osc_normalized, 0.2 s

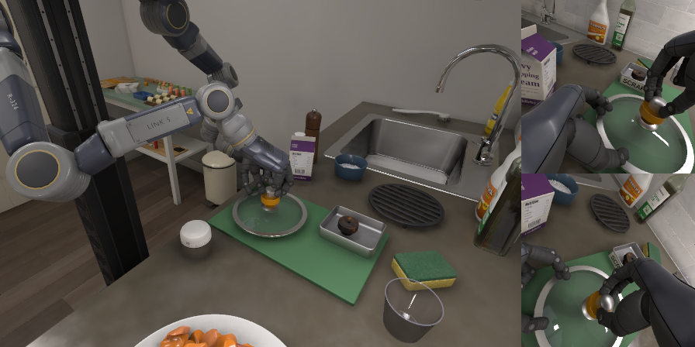R 513 89 85, -1 0 -100, 85 53 -1, 18, tips 14 31 124, 24 64 125, 6 65 125, -10 41 57, -22 41 51. L 460 141 37, 57 -55 -61, -74 -67 -9, 60, tips 19 -11 125, 24 -85 126, 9 -86 124, -9 -40 65, -21 -39 59. Base. Camera 806 -384 461, -48 71 -52, 82 57 2

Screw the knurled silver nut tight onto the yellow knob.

[0.003, 0.002, -0.005, 0.004, -0.014, -0.627, 0.93, 0.000, 0.000, 0.000, 0.000, 0.000, 0.000, 0.000, 0.000, 0.000, 0.000, 0.008, -0.006, 0.000, 0.000, 0.000, 0.000, 0.000, 0.000, 0.000, 0.000, 0.000, -0.29, 0.000, 0.000, 0.000, 0.000, 0.000, 0.000, 0.000, 0.000, 0.000, 0.000, 0.000, 0.000, 0.000, 0.000, 0.000, 0.000, 0.000, 0.000]
